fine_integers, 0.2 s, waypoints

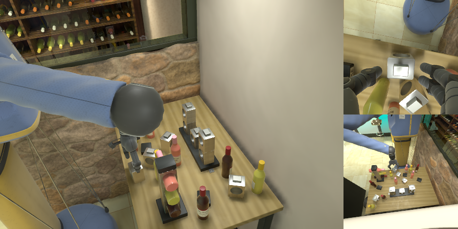R 488 -212 116, 0 0 -100, -13 99 0, 80, tips 0 -52 176, 15 50 178, -15 50 178. Base. Camera 465 -1070 1010, 20 77 -61, 95 -31 -8
48815,-21229,11611,2014,-31315,62,7951,0,-5159,17623,1517,5042,17773,-1517,5043,17760,0,0,0

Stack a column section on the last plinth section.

48878,-21271,9545,2147,-31349,-36,7004,0,-4651,17623,1517,4526,17773,-1517,4527,17760,0,-4,-3
